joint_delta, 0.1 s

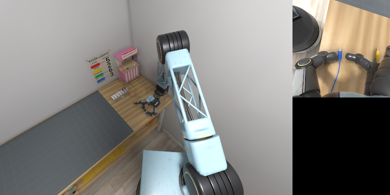R joints -18 60 -8 104 54 47 -90, 574 243 15, -34 43 -84, 60 78 15, 22, tips 0 -24 158, 30 125 157, 0 21 160, -30 122 159. Torso joints 625. Camera 14 209 968, 60 4 -80, 7 -100 0

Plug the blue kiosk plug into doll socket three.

R502505502497501497498499t500500500i500500501m500501500r500503497
